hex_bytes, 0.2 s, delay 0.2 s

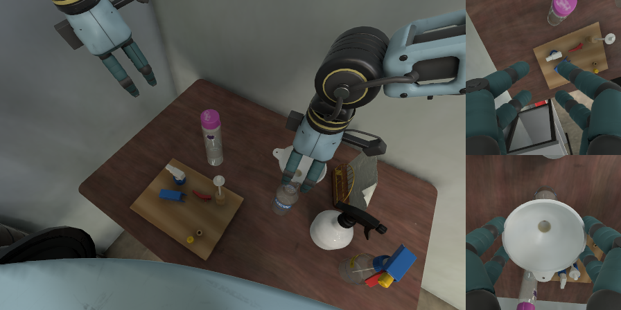R 139 381 217, 2 100 1, -46 2 -89, 76, tips 19 -45 131, 19 47 131, -19 47 131, -19 -46 132. L -177 270 336, 15 98 10, 60 -1 -80, 28, tips 19 22 131, 19 -22 131, -19 -22 131, -19 22 131. Base. Head 14 58. Camera 626, 0 85 53, 100 0 0

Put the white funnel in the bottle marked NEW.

8078048D3800800800743800800800800800800800800800800800800800800800800800800BF1800800800800800800800800800800800800800800800800800
